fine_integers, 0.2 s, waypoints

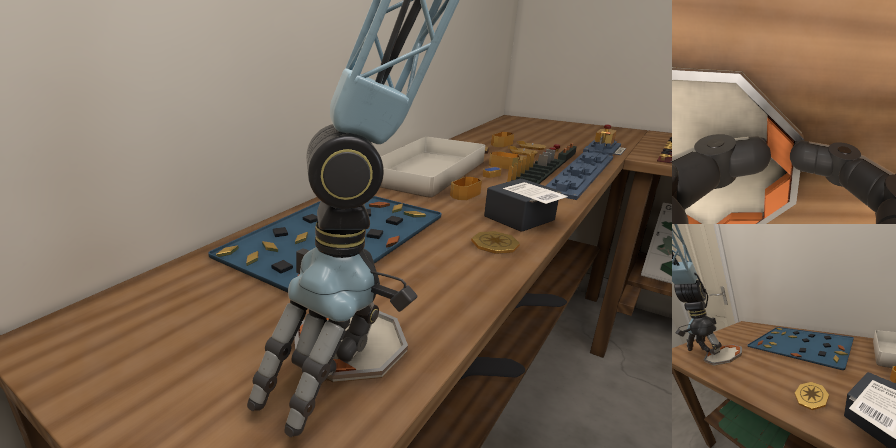R 670 241 16, 4 4 -100, 35 94 5, 13, tips 0 -22 158, 30 114 165, 0 15 160, -30 114 166. Camera 515 715 445, 28 -87 -41, -96 -30 -2
67017,24072,1607,5496,30616,747,1313,0,-2188,15808,3034,11370,16543,0,1455,15972,-3034,11351,16594

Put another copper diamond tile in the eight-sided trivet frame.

66996,24110,1603,5503,30660,759,1056,0,-2020,15722,3034,11387,16488,0,1405,16022,-3034,11342,16603
